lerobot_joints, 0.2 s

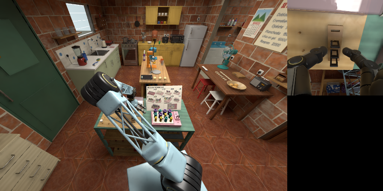R joints -44 53 -48 104 50 48 80, 711 106 958, 0 -3 -100, -31 -95 3, 37, tips 0 -31 175, 30 124 157, 0 29 178, -30 124 157. Torso joints 605. Base. Head -15 41. Camera 21 181 1765, 73 -20 -65, -27 -96 0
{"j1.pos": -44.1, "j2.pos": 53.3, "j3.pos": -47.8, "j4.pos": 103.5, "j5.pos": 50.1, "j6.pos": 47.8, "j7.pos": 79.7, "grip.pos": 24, "thumb_x.pos": 0.0, "thumb_y.pos": -31.0, "thumb_z.pos": 175.4, "index_x.pos": 30.3, "index_y.pos": 124.4, "index_z.pos": 156.8, "middle_x.pos": 0.0, "middle_y.pos": 28.8, "middle_z.pos": 177.7, "ring_x.pos": -30.3, "ring_y.pos": 124.4, "ring_z.pos": 156.9, "t1.pos": 605.0, "forward.pos": 0.0, "left.pos": 0.0, "turn_left.pos": 0.0, "pan.pos": -15.4, "tilt.pos": 40.6}

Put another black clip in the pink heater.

{"j1.pos": -43.2, "j2.pos": 54.5, "j3.pos": -46.6, "j4.pos": 103.3, "j5.pos": 51.0, "j6.pos": 47.1, "j7.pos": 79.5, "grip.pos": 24, "thumb_x.pos": 0.0, "thumb_y.pos": -31.2, "thumb_z.pos": 175.3, "index_x.pos": 30.3, "index_y.pos": 123.9, "index_z.pos": 157.2, "middle_x.pos": 0.0, "middle_y.pos": 28.4, "middle_z.pos": 177.6, "ring_x.pos": -30.3, "ring_y.pos": 124.1, "ring_z.pos": 157.1, "t1.pos": 605.0, "forward.pos": -0.1, "left.pos": 0.0, "turn_left.pos": 0.0, "pan.pos": -15.4, "tilt.pos": 40.6}
